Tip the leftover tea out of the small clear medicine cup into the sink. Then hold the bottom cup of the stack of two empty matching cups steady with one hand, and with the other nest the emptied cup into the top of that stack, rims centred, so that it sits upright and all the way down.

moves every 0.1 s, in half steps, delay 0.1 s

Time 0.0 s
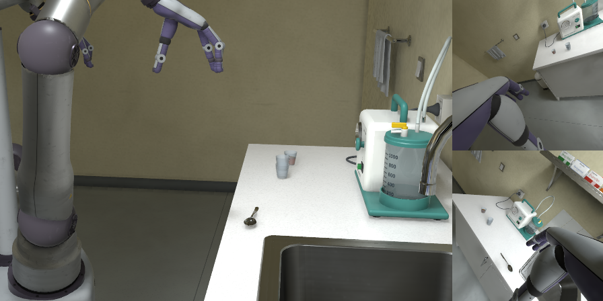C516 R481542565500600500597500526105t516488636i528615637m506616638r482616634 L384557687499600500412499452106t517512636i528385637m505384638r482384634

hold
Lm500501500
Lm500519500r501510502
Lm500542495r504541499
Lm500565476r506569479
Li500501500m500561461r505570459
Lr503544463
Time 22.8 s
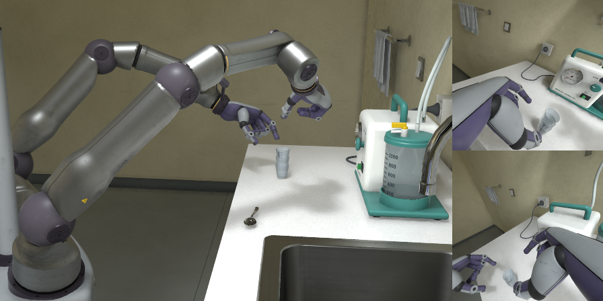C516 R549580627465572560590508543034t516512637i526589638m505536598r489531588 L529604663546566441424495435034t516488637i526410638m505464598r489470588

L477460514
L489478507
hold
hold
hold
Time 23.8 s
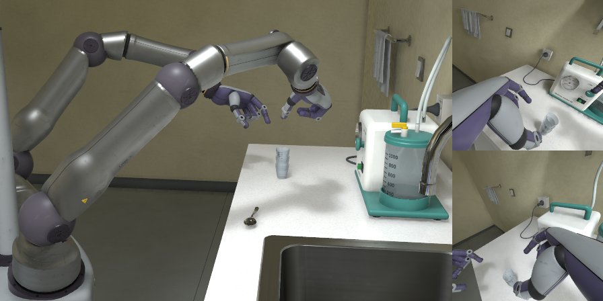C516 R549581627465572560590508543034t516512637i526589638m505536598r489531588 L523595667546566440424495435034t516488637i526410638m506464598r489470588

hold
hold
hold
hold
hold
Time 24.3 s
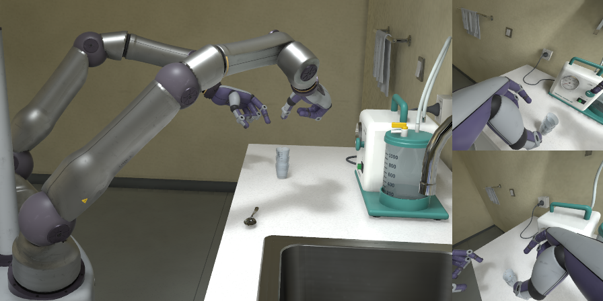C516 R549581627465572560590508543034t516512637i526589638m506536598r489531588 L523595667546566440424495435034t516488637i526410638m505464598r489470588

hold
hold
hold
hold
hold
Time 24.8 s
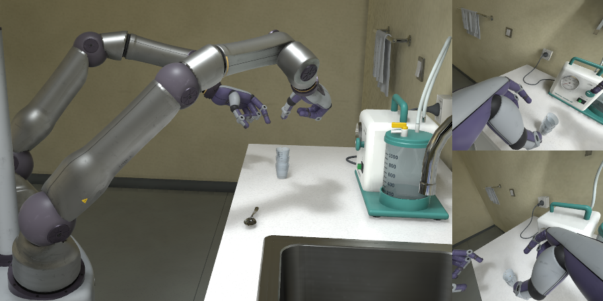C516 R549581627465572560590508543034t516512637i526589638m505536598r489531588 L523595667546566440424495435034t516488637i526410638m506464598r489470588

done
